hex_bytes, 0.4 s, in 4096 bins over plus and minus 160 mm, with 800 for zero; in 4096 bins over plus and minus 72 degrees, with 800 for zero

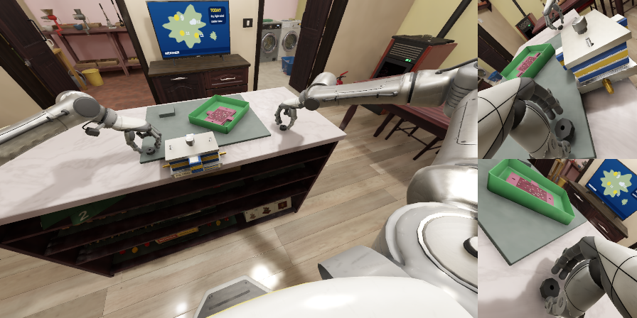R 217 432 651, 0 100 0, -61 0 79, 39, tips 14 24 133, 25 80 135, 7 79 134, -11 43 71. L -358 422 471, 0 100 0, -80 0 -60, 45, tips 14 -20 134, 25 -81 135, 6 -82 135, -11 -43 72. Base. Head -19 46. Camera 465, 0 72 69, 100 0 0

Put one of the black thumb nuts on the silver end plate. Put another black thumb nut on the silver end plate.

80980085B8008008009797FA75F82180683C80780084881780080081D7FF80285D80080080090E800800800800800800800800800800800800800800800800800
